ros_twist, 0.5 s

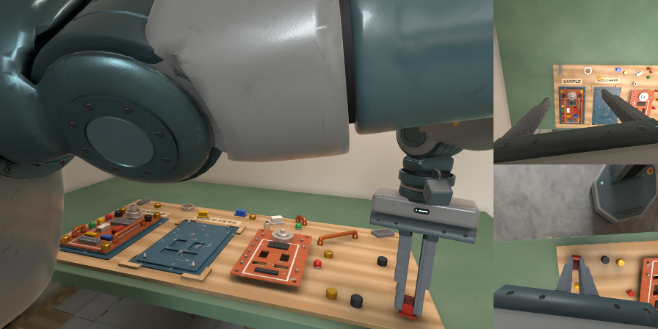R 335 -524 32, 0 0 -100, 36 93 0, 13. L 680 20 269, 0 0 -100, 0 -100 0, 128. Base. Camera -135 -332 328, 97 13 -20, 14 -99 3

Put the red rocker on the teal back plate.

right_twist: {linear: {x: 0.059, y: 0.149, z: 0.087}, angular: {x: 0.00, y: -0.01, z: 0.11}}
right_gripper: {position: 0.000}
left_twist: {linear: {x: -0.001, y: 0.001, z: 0.000}, angular: {x: 0.00, y: 0.00, z: 0.00}}
left_gripper: {position: 0.128}
cmd_vel: {linear: {x: 0.000, y: 0.000}, angular: {z: 0.000}}
